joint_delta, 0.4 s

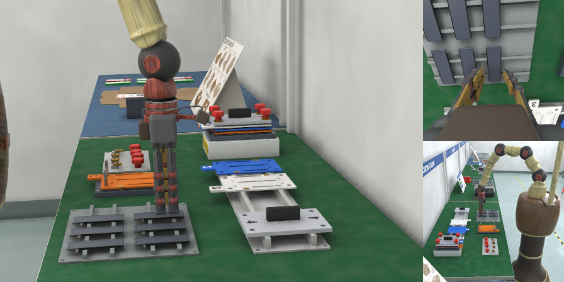R joints 22 37 40 83 1 19 158, 538 -206 850, 1 0 -100, 2 100 0, 50. Torso joints 385. Base. Camera 469 -1563 1277, 12 97 -22, 99 -12 -2

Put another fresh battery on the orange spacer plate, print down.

R498498501502500498501500 B500500500
